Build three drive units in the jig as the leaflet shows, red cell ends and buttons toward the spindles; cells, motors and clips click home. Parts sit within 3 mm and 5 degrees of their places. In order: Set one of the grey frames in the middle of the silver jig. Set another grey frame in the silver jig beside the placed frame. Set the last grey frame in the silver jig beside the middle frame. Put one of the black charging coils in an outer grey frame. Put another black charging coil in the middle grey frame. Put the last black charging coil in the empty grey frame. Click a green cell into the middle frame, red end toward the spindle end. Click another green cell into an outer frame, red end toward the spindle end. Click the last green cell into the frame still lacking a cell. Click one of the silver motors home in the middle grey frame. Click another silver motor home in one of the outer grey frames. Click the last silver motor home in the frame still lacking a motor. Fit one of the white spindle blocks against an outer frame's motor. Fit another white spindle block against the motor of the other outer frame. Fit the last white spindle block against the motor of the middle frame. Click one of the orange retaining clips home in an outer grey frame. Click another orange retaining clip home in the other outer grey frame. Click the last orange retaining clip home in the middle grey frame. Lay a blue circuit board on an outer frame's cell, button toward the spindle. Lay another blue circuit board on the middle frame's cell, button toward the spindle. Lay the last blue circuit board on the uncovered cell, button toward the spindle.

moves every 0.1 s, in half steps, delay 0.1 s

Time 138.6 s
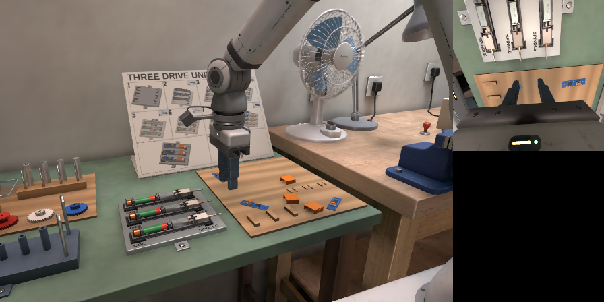C520 R500575400499600499462500593039e551458350

R619500572501502498500
R616500569501502498500
R603500562501502498500
R586500552501502498500
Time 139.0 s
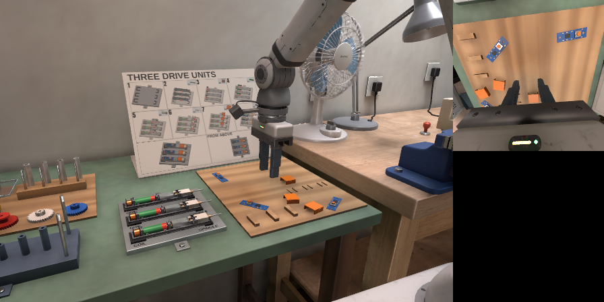C520 R524575415499600500464500593039e561457353

R557500534
R531500519
R511500509
hold
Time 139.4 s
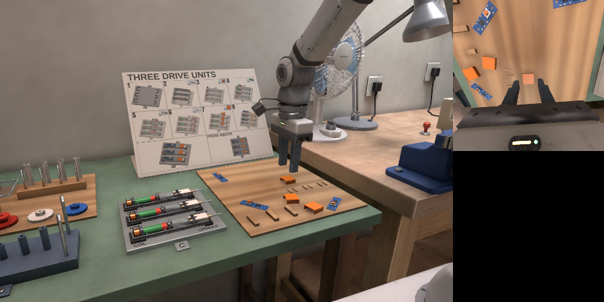C520 R535575421499600500464500593039e565457356

hold
hold
R501508498
R501520498
R501528498
